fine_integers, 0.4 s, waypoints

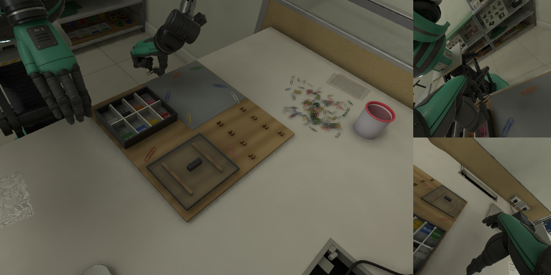R 430 9 207, 0 0 -100, 100 0 0, 96, tips 15 -12 123, 21 106 124, 4 106 125, -13 107 122, -28 104 102. L 307 269 78, -3 -1 -100, 97 26 -3, 0, tips 18 -34 106, 19 -56 108, 7 -44 68, -10 -40 60, -21 -40 55. Camera 892 -104 609, -43 49 -75, 64 76 13
43022,928,20741,-22211,-22208,0,9600,1493,-1201,12307,2112,10563,12425,394,10632,12533,-1256,10667,12163,-2816,10435,10224,30707,26868,7832,-19005,-24800,329,48,1751,-3418,10638,1859,-5553,10810,651,-4380,6799,-968,-4009,6011,-2128,-4018,5454

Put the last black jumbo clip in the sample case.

43052,927,20715,-22209,-22211,-5,9600,1492,-1200,12307,2112,10562,12425,393,10631,12533,-1256,10666,12164,-2816,10434,10224,33030,21047,11630,-10492,-29518,503,0,1810,-3979,10296,1973,-4958,10443,653,-4381,6408,-967,-4118,5739,-2131,-4129,5236
